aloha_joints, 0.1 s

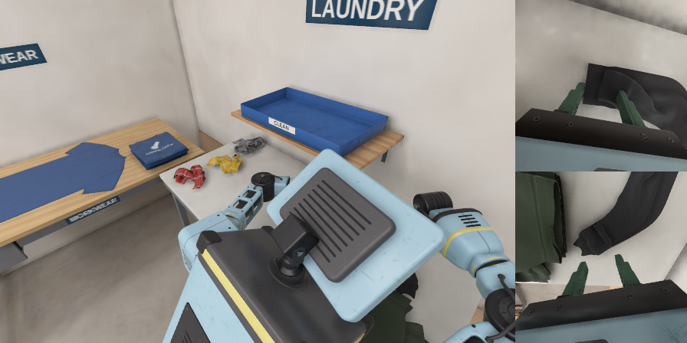R joints 145 20 -105 78 -73 90 -56, 591 -120 139, 4 -7 -100, 94 35 2, 50. L joints 118 31 -86 88 61 -72 60, 678 147 33, 51 -6 -86, -2 -100 6, 59. Torso joints 320. Base. Camera -89 -225 860, 47 66 -59, 79 -61 -6
[2.055, 0.543, -1.504, 1.531, 1.073, -1.254, 1.049, 0.54, 2.530, 0.348, -1.838, 1.354, -1.267, 1.564, -0.979, 0.46, 0.320, 0.000, 0.000, 0.000]

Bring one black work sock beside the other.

[2.034, 0.525, -1.502, 1.463, 1.077, -1.223, 1.012, 0.54, 2.531, 0.349, -1.838, 1.356, -1.267, 1.564, -0.978, 0.46, 0.320, 0.000, 0.000, 0.000]
